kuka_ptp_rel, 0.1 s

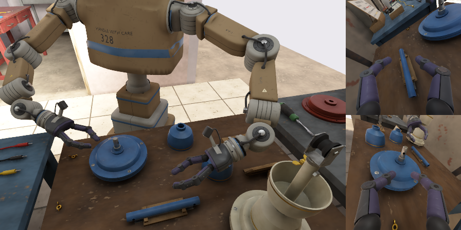R joints 66 14 -81 59 -32 32 114, 470 66 807, -1 94 -33, 94 12 31, 33, tips 0 -25 146, 0 24 147. L joints 71 65 -100 66 -1 50 127, 522 376 823, 51 -77 -38, -83 -33 -46, 53, tips 0 35 146, 0 -35 146. Torso joints 394. Base. Camera 818 457 1263, -76 -24 -61, -31 95 1

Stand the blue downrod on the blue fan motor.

R: GRIP(33.1)
L: PTP_REL {A1 -0.31, A2 -4.08, A3 0.95, A4 -6.24, A5 -3.47, A6 2.13, A7 4.90}
L: GRIP(54.0)
